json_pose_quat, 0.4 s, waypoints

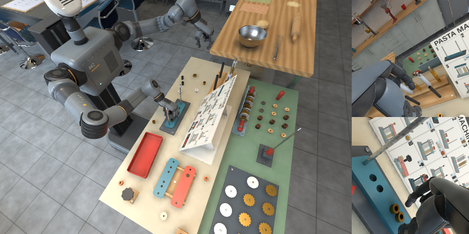R 517 -7 59, 14 -33 -93, 98 20 7, 22, tips 17 19 124, 26 70 125, 6 44 70, -13 41 62. L 562 338 327, 0 0 -100, -97 -26 0, 19, tips 17 -21 123, 26 -71 125, 6 -44 75, -13 -40 67. Base. Camera 799 -430 857, -27 46 -85, 89 44 -5
{"right": {"position": [0.517, -0.007, 0.059], "rotation": [0.161, 0.625, 0.759, -0.084], "gripper": 0.022, "thumb": [0.017, 0.019, 0.124], "index": [0.026, 0.070, 0.125], "middle": [0.006, 0.044, 0.070], "ring": [-0.013, 0.041, 0.062]}, "left": {"position": [0.562, 0.338, 0.327], "rotation": [0.001, 0.793, -0.609, 0.002], "gripper": 0.019, "thumb": [0.017, -0.021, 0.123], "index": [0.026, -0.071, 0.125], "middle": [0.006, -0.044, 0.075], "ring": [-0.013, -0.040, 0.067]}, "base": [0.000, 0.000, 0.000]}

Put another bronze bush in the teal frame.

{"right": {"position": [0.491, 0.019, 0.072], "rotation": [0.074, 0.456, 0.887, -0.017], "gripper": 0.019, "thumb": [0.017, 0.021, 0.124], "middle": [0.006, 0.044, 0.075], "ring": [-0.013, 0.040, 0.066]}, "left": {"position": [0.561, 0.338, 0.328], "ring": [-0.013, -0.040, 0.066]}}
